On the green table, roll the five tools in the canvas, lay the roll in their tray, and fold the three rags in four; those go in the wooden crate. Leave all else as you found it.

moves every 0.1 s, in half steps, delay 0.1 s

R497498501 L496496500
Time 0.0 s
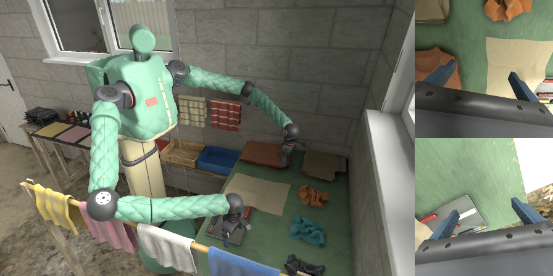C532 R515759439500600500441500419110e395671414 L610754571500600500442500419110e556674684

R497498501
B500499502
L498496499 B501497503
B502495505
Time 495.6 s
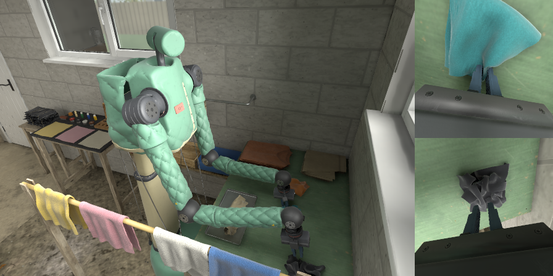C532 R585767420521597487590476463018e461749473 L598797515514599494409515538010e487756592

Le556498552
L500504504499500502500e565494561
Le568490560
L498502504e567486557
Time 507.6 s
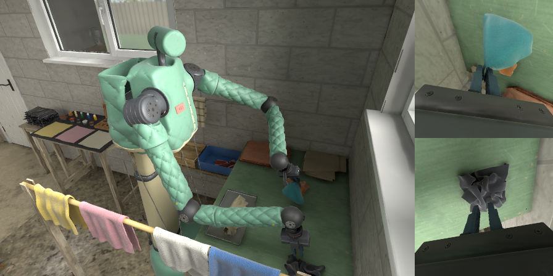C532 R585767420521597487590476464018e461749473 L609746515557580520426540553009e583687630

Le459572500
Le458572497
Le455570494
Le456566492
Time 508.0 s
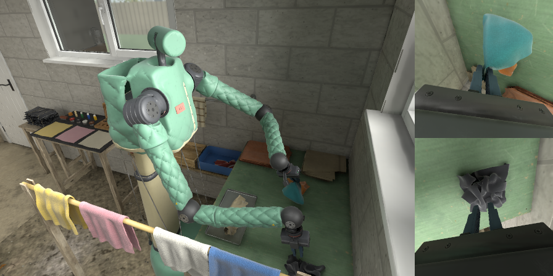C532 R585767420521597487590476464018e461749473 L609746515557580520426540553009e574702631

Le453564488
Le450564485
Le451560483
Le448560480
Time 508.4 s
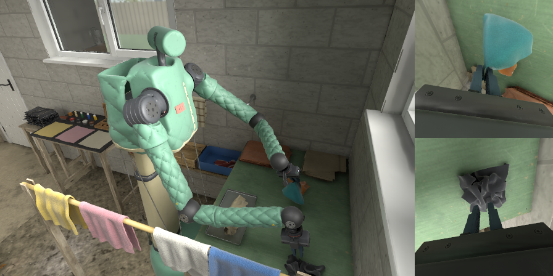C532 R585767420521597487590476464018e461749473 L609746515557580520426540553009e564715629

Le447560477
Le446558474
Le445554472
Le442552468
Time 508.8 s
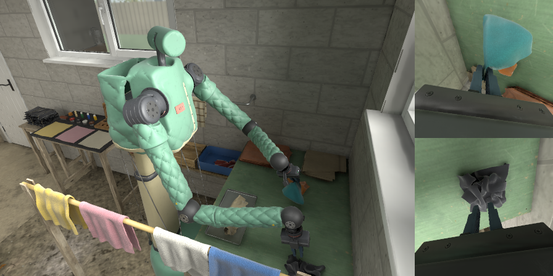C532 R585767420521597487590476464018e461749473 L609746515557580520426540553009e555724627

Le448544469
hold
hold
L501496503
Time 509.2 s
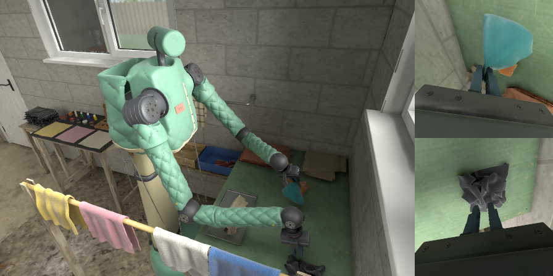C532 R585767420521597487590476463018e461749473 L608746515558579520426540553009e545733623

hold
hold
hold
Le478518480
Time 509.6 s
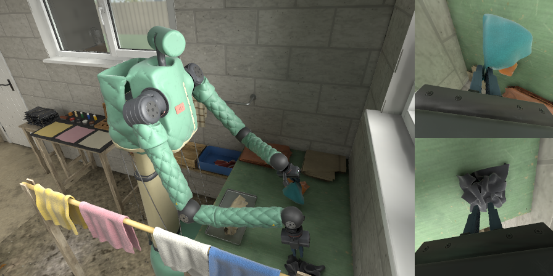C532 R585767420521597487590476464018e461749473 L609746515558579520426540553009e545733623

Le450536465
Le437544455
Le434542452
L497498501e434540450
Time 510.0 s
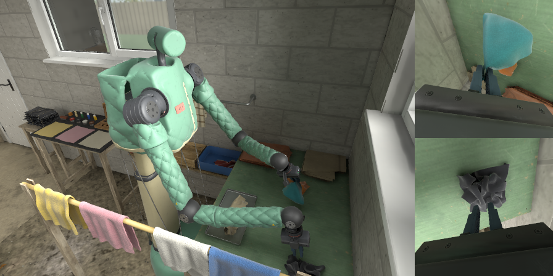C532 R585767420521597487590476463018e461749473 L609746515557580520426540553009e533741616

Le434536446
Le435530444
Le432528440
Le432524436
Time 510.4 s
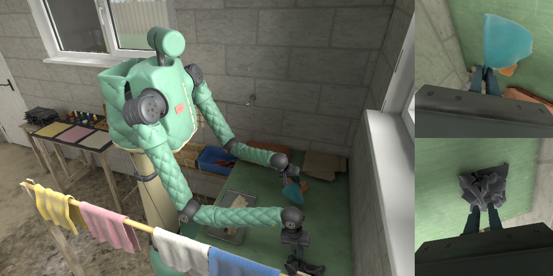C532 R585767420521597487590476463018e461749473 L609746515557580520426540554009e522747609

Le434518435
Le454510450
hold
hold
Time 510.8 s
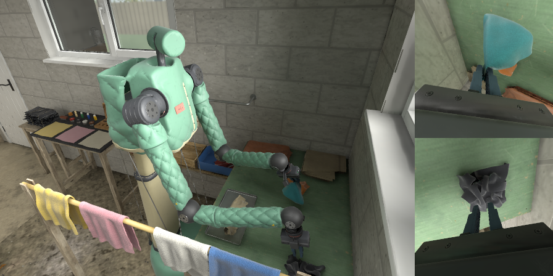C532 R585767420521597487590476463018e461749473 L608746515557580520426540553009e508752598

hold
hold
hold
L503496529501498503500
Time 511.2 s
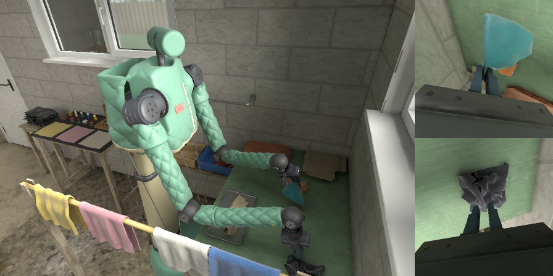C532 R585767420521597487590476464018e461749473 L609746515558579520426540553009e507752598

L509496556503498503500
L513498571502498505500
L514498569502498505500
L514498569503496503500
